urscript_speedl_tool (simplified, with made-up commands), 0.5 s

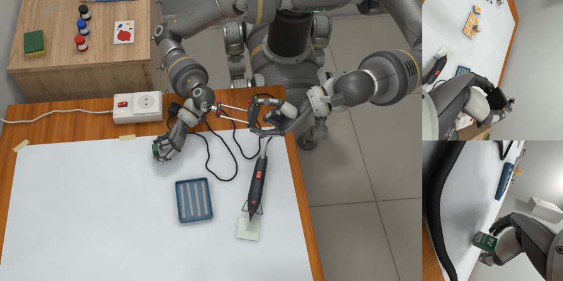R -186 1080 639, -89 44 -15, 16 -2 -99, 44, tips 12 11 105, 20 68 106, 6 67 105, -8 34 52, -18 33 48. L 72 722 510, -96 -21 17, 26 -81 52, 38, tips 13 -14 104, 20 -65 105, 6 -65 105, -9 -36 47, -18 -35 43. Camera 1116, -2 85 53, 100 3 0

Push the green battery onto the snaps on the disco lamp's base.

right: speedl(in_tool([-0.006, 0.000, 0.002, 0.00, 0.53, 0.00]), a=5)
right: rq_move(114)
right: set_thumb([0.000, 0.000, 0.000])
right: set_index([0.000, 0.000, 0.000])
right: set_middle([0.000, 0.000, 0.000])
right: set_ring([0.000, 0.000, 0.004])
right: set_little([-0.002, 0.000, 0.002])
left: speedl(in_tool([0.000, 0.000, 0.000, 0.00, 0.00, 0.00]), a=5)
left: rq_move(181)
left: set_thumb([0.000, 0.000, 0.000])
left: set_index([0.000, 0.000, 0.000])
left: set_middle([0.000, 0.000, 0.000])
left: set_ring([0.000, 0.000, 0.000])
left: set_little([0.000, 0.000, 0.000])
